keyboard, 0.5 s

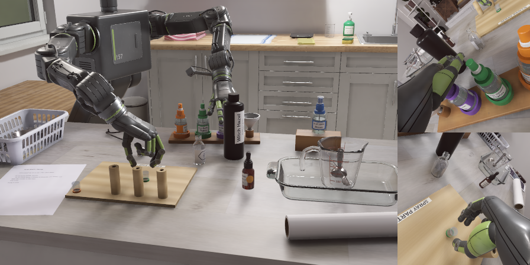R -154 449 1095, -1 100 0, 100 1 6, 33, tips 15 23 124, 24 71 125, 6 71 125, -10 40 66, -21 39 60. L 60 460 1419, 3 99 -16, -7 16 98, 29, tips 56 -104 74, 27 -143 97, 5 -152 104, -17 -145 97, -40 -122 85. Base. Camera 512, -1 32 95, 100 3 0

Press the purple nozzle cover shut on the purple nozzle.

R> d1 f1 s1 L> d2 r11 s4 k1 middle 0 1 -1
